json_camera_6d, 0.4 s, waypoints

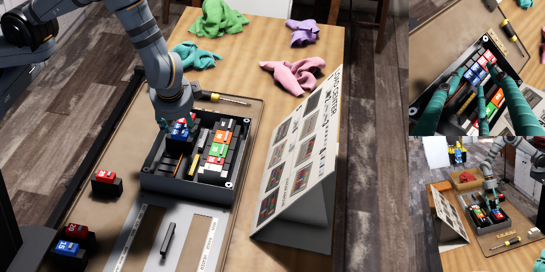R -64 -31 1413, 8 38 92, 21 -91 35, 65. Base. Camera 1837, 3 -76 -65
{"arm": {"position": [-0.064, -0.031, 1.413], "rotation": [-0.975, -0.162, 0.151, 0.207, -0.912, 0.355], "gripper": 0.065}, "base": [0.000, 0.000, 0.000]}

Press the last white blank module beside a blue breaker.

{"arm": {"position": [-0.069, -0.085, 1.401], "rotation": [-0.975, -0.164, 0.147, 0.207, -0.911, 0.356], "gripper": 0.062}, "base": [0.000, 0.000, 0.000]}
